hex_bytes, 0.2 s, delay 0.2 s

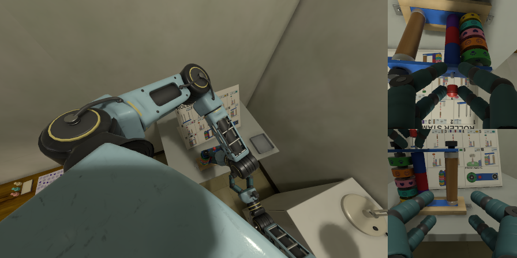R 224 700 156, -35 5 94, 94 0 35, 46, tips 19 -31 131, 19 31 131, -19 31 131, -19 -31 131. L 108 602 239, -25 81 52, -90 0 -44, 13, tips 19 15 131, 19 -14 131, -19 -15 131, -19 15 131. Base. Head 39 58. Camera 787, 0 85 53, 100 0 0

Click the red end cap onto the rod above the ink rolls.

8008008008008008009558008008008008008008008008008008008007FD802802800800800E31800800800800800800800800800800800800800800800800800
